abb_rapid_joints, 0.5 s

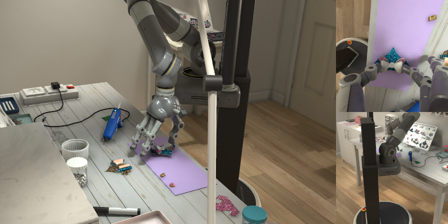R joints -25 47 69 114 -73 69 60, 166 478 794, 1 1 -100, 75 66 1, 51, tips 0 -39 175, 30 101 173, 0 36 178, -30 101 173. Torso joints 612. Base. Camera 74 1805 1478, 5 -92 -39, -100 -8 4
MoveAbsJ [-24.7,47.2,69.4,113.9,-72.9,69.4,59.8], vmax, fine, tool0;
g_MoveTo 51.4;
Set_thumb [0.0,-39.1,175.3];
Set_index [30.3,100.7,173.5];
Set_middle [0.0,35.7,177.6];
Set_ring [-30.3,100.6,173.3];
Set_torso [612.3];
Set_base [0.0,0.0,0.0];

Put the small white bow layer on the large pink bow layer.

MoveAbsJ [-25.5,48.0,68.1,114.1,-73.8,68.2,60.9], vmax, fine, tool0;
g_MoveTo 36.9;
Set_thumb [0.0,-35.2,174.9];
Set_index [30.3,100.3,173.7];
Set_middle [0.0,28.7,176.4];
Set_ring [-30.3,100.2,173.5];
